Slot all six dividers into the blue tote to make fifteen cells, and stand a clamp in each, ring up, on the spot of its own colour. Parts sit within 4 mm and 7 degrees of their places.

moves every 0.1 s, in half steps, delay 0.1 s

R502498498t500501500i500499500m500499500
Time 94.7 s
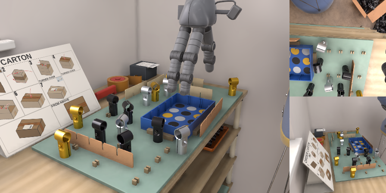C522 R529546399500600499445500417152t500408677i515590678m485590678e564426499

R501500506496508502500t500509500i500491500m500491500
R498504520488520505500t500512500i500488500m500488500
R496516548479534506500t500511499i500489499m500489499
R492532578473544506500t500508499i500490499m500490499
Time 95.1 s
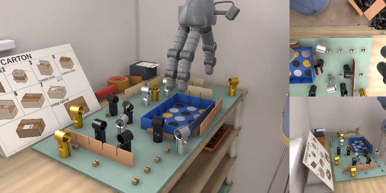C522 R528548403497600492434492425136t500420677i515578678m485578678e563431512

R490548597476546504500t500506500i500489500m500489500e509578663
R489560603480544500500t500506500i500488500m500488500e518576648
R490564601484538497500t500506500i500488500m500488500e521576630
R488566599490532497500t500507500i500488500m500488500e524574616
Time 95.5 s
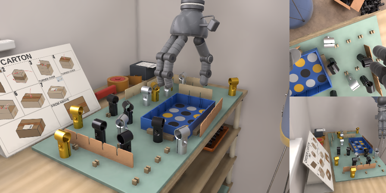C522 R525560425491597478414481452114t500428677i515564678m485564678e566447543

R486568595494528496500t500508500i500488500m500488500e524570600
R486566593496524496500t500509500i500488500m500488500e527564587
R488554577496520496500t500509500i500488500m500488500e525550566
R494538552498514498500t500509500i500488500m500488500
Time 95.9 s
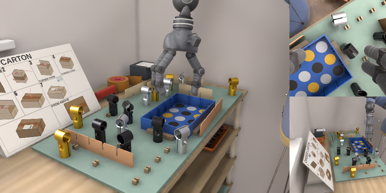C522 R522574444490596475407483469089t500438677i515550678m485550678e571460561

R498522528500508498500t500509500i500488500m500488500
R499510512t500510500i500488500m500488500
R498504504502502500500t500510500i500488500m500488500
Rt500512500i500488500m500488500
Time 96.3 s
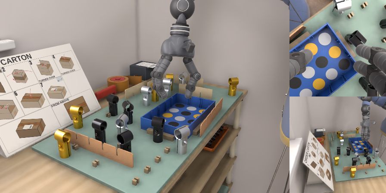C522 R521577449490596475405483473063t500450677i515535678m485535678e573462564

Rt500512500i500488500m500488500
Rt500512500i500489500m500489500
Rt500512500i500495500m500495500
Rt500512500i500496500m500496500
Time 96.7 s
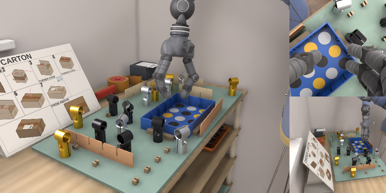C522 R521577449490596476405483473036t500465677i515523678m485523678e573462564

Rt500513500
R500496494t500503499i500496499m500496499
Rt500510496i500490497m500490497
Rt500503499i500498499m500498499
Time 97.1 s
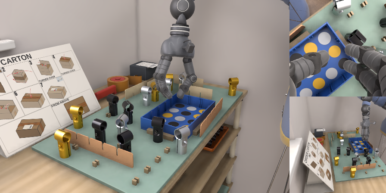C522 R521577449490596476405483473021t500475676i515518677m485518677e572462564

Rt500510498i500495499m500495499
Rt500499502i500505502m500505502
Rt500500501i500501500m500501500
Rt500497502i500504501m500504501
Rt500498501
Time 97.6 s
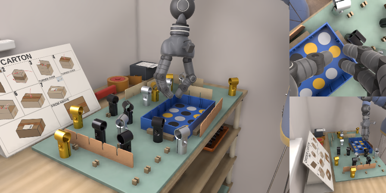C522 R521577449490596476405483473017t500479676i515519677m485519677e572462564

Re498500504
R502500496e494496503
Re492496503
Re492498503
Re492496505
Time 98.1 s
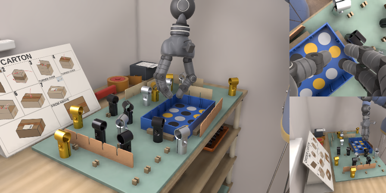C522 R521577449490596476405483473019t500478677i515520678m485520678e571461564

Re492492503
Re490492503
Re488492505
Re488492505
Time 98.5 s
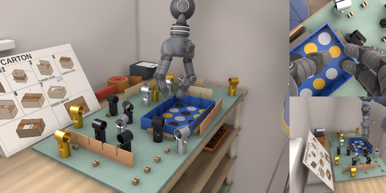C522 R521577449490596476405483473019t500478677i515520678m485520678e568458564

Re488492505
Re488492503
Re488490503
Re488490503
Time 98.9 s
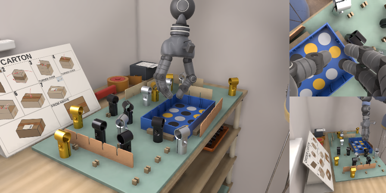C522 R521577449490596476405483473019t500478677i515520678m485520678e565456564

Re488492503
Re490492503
Re490494503
Re490494503
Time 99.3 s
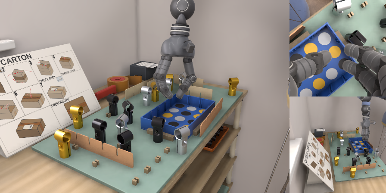C522 R521577449490596476405483473019t500478677i515520678m485520678e562453564

Re490492503
Re490492503
Re492490503
Re492492503
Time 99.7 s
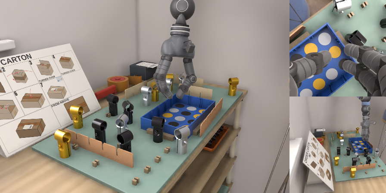C522 R521577449490596476405483473019t500478677i515520678m485520678e560451563

Re492492503
Re492490501
Re494490503
R502498496e494494501
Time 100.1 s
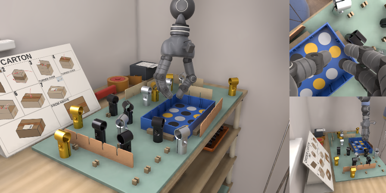C522 R521577449490596476405483473019t500478677i515520678m485520678e558448563

Re496494504
R500496496e498496504
Re500498504
Re500498504
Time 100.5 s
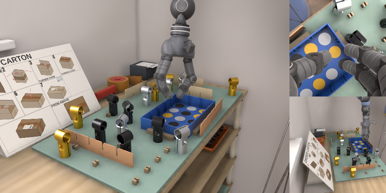C522 R521577448490596476405483473019t500478677i515520678m485520678e556447563

hold
hold
hold
hold
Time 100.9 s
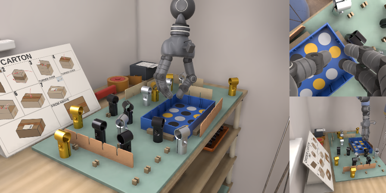C522 R521577449490596476405483473019t500478677i515520678m485520678e556447563

hold
hold
Re505522512
Re510548523
Re514566527
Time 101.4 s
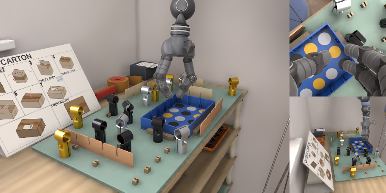C522 R521577449490596476405483473019t500478677i515520678m485520678e557451564

Re514574523
hold
hold
hold
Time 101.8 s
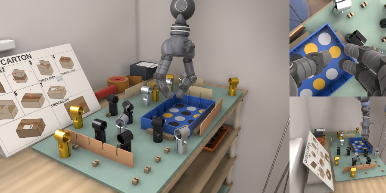C522 R521577449490596475405483473019t500478677i515520678m485520678e558460567

hold
hold
hold
Re524620526
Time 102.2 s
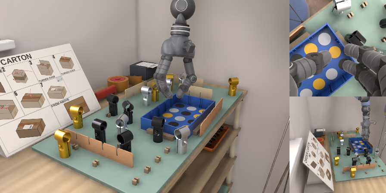C522 R521577449490596476405483473019t500478677i515520678m485520678e558460567

R500496496e546730530
R502498500500500500500e543710516
hold
hold
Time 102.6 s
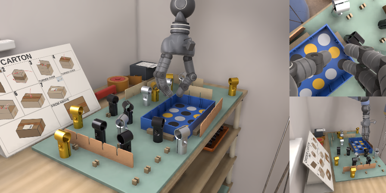C522 R521576449490596475405483473019t500478677i515520678m485520678e564491570

hold
hold
hold
hold
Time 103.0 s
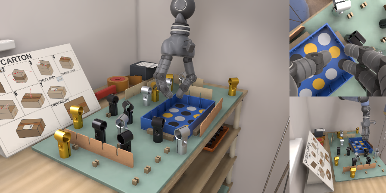C522 R521577448490596476405483473019t500478677i515520678m485520678e564492570

R502500500
R502500500
R502498500 B500500501
R500498500 B499500502
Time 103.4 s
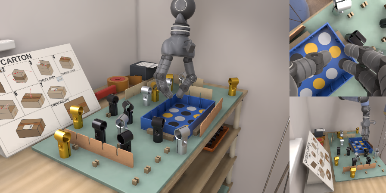C522 R521577449490596476405483473019t500478677i515520678m485520678e564492570

R500498504500502500500 B499501503
R501498506 B499501504
R501498506 B499501504
R501498508500502500500 B499501505
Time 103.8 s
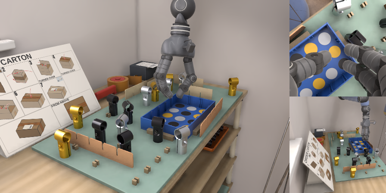C522 R521577449490596475405483473019t500478677i515520678m485520678e564492570

R503498510 B499501506
R503498512500502500500 B498501506
R503498512502502500500 B498501507
R503498514502504500500 B498502508
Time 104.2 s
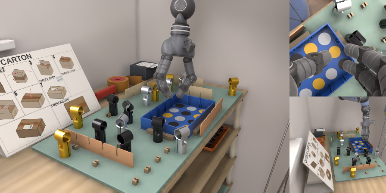C522 R521577449490596475405483473019t500478677i515520678m485520678e564492570

R501498516500504500500 B498502508
R500498520500504500500 B498502508
R502498520500504500500 B497501510
R504498522500504500500 B497502511
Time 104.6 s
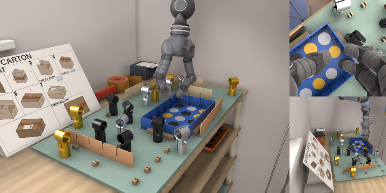C522 R521577449490596476405483473019t500478677i515520678m485520678e564492570

R506498523500504500500 B497502511
R504498524500504500500 B497502511
R502498524502506500500 B497502512
R504498528502506500500 B497503513
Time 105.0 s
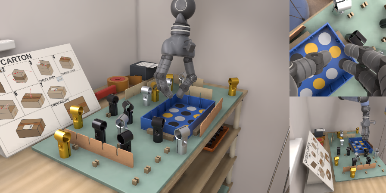C522 R521577449490596475405483473019t500478677i515520678m485520678e564492571

R504498528500506500500 B496503513
R503498530500506500500 B496503514
R505498531500506500500 B496502515
R505498533500506500500 B496502515
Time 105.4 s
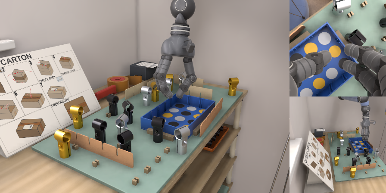C522 R521577449489596475405483473019t500478677i515520678m485520678e563492571

R505500537500506500500 B496503516
R505498537502506500500 B496504517
R505498537502506500500 B495503517
R505498537500506500500 B495503517
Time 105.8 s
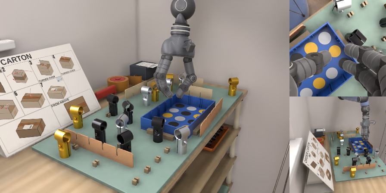C522 R521577449489596476405483473019t500478677i515520678m485520678e563491571

R507498541500508500500 B495504518
R506498543500508500500e539492535 B495504519
R504498543500508498500 B495503519
R504498543500508500500 B495503519
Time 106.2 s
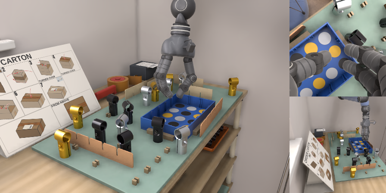C522 R521577449490596475405483473019t500478677i515520678m485520678e563490571

R506498545500508500500 B495504520
R508498547502508500500 B494504521
R506498545502508500500 B494504521
R506498547500508500500 B494504521
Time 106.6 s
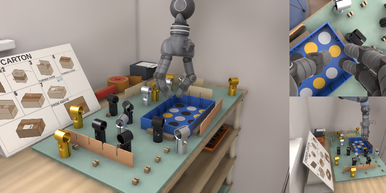C522 R521577449490596476405483473019t500478677i515520678m485520678e563490571

R508498551500510500500 B494504522
R508498551500510500500 B494504522
R508498549502508500500e547488542 B494504522
R508498551502508500500 B494505523
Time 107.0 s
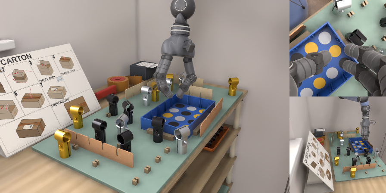C522 R521577450490596475405483474019t500478677i515520678m485520678e564489571

R508498553500510500500 B494505524
R508498553500510500500 B494504524
R508498553500510500500 B493504524
R507498555500510500500 B493505524
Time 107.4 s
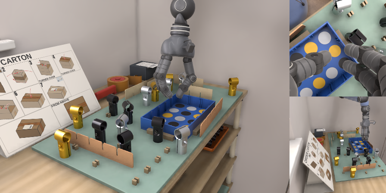C522 R521577449489596475405483473019t500478677i515520678m485520678e565487571

R509498557500510500500 B493505524
R509496555502510500500 B494504525
R509498555502510500500e555486541 B494504525
R507498557500510500500 B493505525
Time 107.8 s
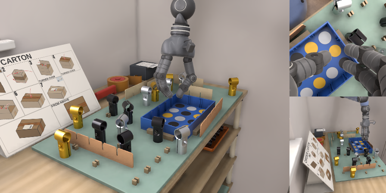C522 R521577450489596476405483473019t500478677i515520678m485520678e566486570

R507498559500510498500 B493505525
R511496557500510500500 B493505526
R509496559502510500500 B493505526
R509498559502510500500 B493505526
